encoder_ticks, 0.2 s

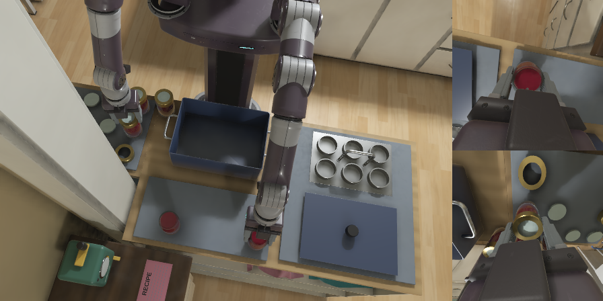R joints 10 26 26 106 -1 21 -24, 402 -249 99, -1 0 -100, 26 -97 0, 58. L joints 1 70 9 47 0 36 0, 682 201 60, 31 1 -95, 2 -100 0, 57. Torso joints 829. Base. Camera 869 96 1080, -39 -3 -92, -18 98 4
2160,2348,2348,3257,2041,2289,1772,58,2060,2846,2149,2578,2043,2462,2054,57,829,0,0,2048

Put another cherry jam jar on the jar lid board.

2161,2353,2352,3250,2042,2287,2110,50,2059,2847,2147,2575,2042,2465,2054,47,829,0,0,2048
